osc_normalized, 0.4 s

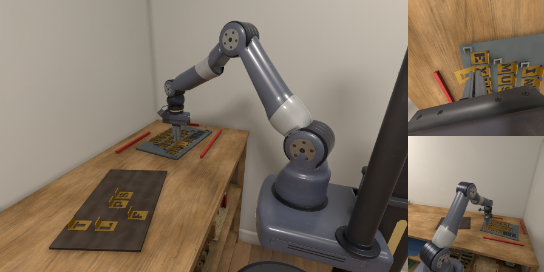R 561 -190 73, 0 0 -100, 100 2 0, 2. Base. Camera 162 636 468, 29 -88 -39, -95 -32 1

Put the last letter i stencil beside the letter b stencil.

[0.033, -0.570, 0.003, 0.015, 0.007, -0.121, 1.00, 0.000, 0.000, 0.000]
